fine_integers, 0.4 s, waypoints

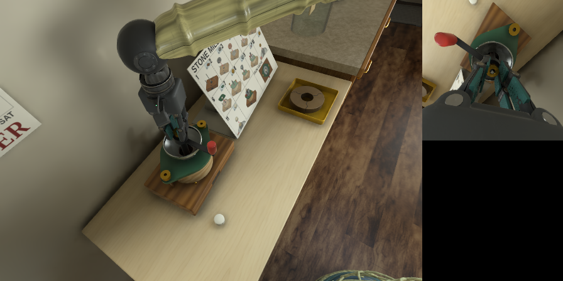R 846 -23 227, 1 -1 -100, 91 42 0, 21. Camera 525 183 675, 41 -41 -82, -80 -58 -12
84617,-2273,22742,16824,26384,-98,2099

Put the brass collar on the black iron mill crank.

84704,-2126,22410,16844,26429,-85,1531
